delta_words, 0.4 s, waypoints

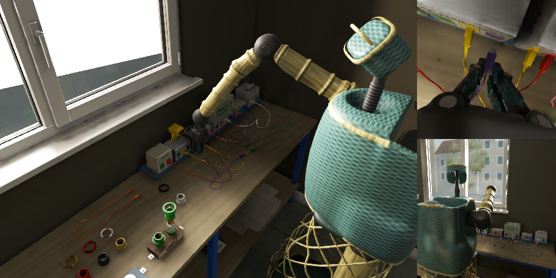R -52 1074 1358, -8 99 7, 62 0 79, 16. Camera 1162, 0 59 81, 100 -1 0

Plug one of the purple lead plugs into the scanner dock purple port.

R left 18 up 1 away 8 close 16
